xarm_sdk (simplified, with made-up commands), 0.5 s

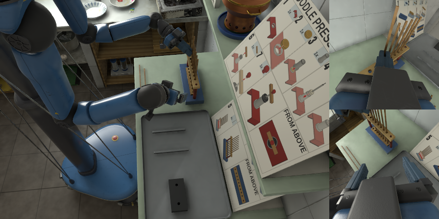R 425 -171 237, 46 54 -70, 77 -64 1, 94. L 570 75 185, 56 -75 -34, -80 -60 0, 4. Base. Camera 278 -732 978, 11 55 -83, 97 -23 -2
right.set_servo_cartesian([424.8, -171.2, 236.6, 179.5, -45.3, 50.5])
right.set_gripper_position(848)
left.set_servo_cartesian([570.4, 74.8, 184.5, -179.9, -70.0, -53.2])
left.set_gripper_position(34)
base.move(0.0, 0.0, 0.0)

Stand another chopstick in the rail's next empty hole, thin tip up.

left.set_servo_cartesian([569.7, 74.9, 169.7, -179.9, -70.0, -53.2])
left.set_gripper_position(0)
base.move(0.0, -0.1, 0.0)
